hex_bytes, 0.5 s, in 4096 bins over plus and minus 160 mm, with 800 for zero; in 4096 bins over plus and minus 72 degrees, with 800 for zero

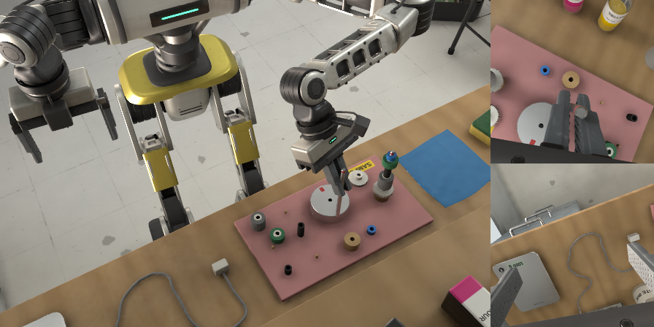R -306 632 552, 0 100 0, 94 0 35, 110. L 129 805 572, 33 87 -35, -73 0 -68, 7. Base. Camera 970, -5 79 62, 100 6 0

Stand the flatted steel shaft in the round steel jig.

8008008008008008000006E0730781800800800FFF800800800
